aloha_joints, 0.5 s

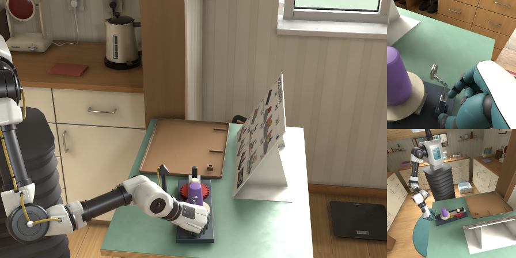R joints -5 32 102 30 -50 44, 467 -362 63, 22 40 -89, 89 -46 1, 15, tips 15 26 125, 15 68 126, 7 43 73, -10 40 65, -22 39 57. Torso joints 447. Base. Camera -58 -1540 1130, 35 79 -50, 91 -40 0
[-0.087, 0.567, 1.785, 0.518, -0.877, 0.765, 0.15, 0.015, 0.026, 0.125, 0.015, 0.068, 0.126, 0.007, 0.043, 0.073, -0.010, 0.040, 0.065, -0.022, 0.039, 0.057, 0.447, 0.000, 0.000, 0.000]

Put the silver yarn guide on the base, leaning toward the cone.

[-0.250, 0.903, 1.892, 0.669, -0.757, 0.972, 0.15, 0.015, 0.026, 0.125, 0.014, 0.068, 0.126, 0.006, 0.043, 0.074, -0.010, 0.041, 0.065, -0.021, 0.039, 0.060, 0.447, 0.000, 0.000, 0.000]
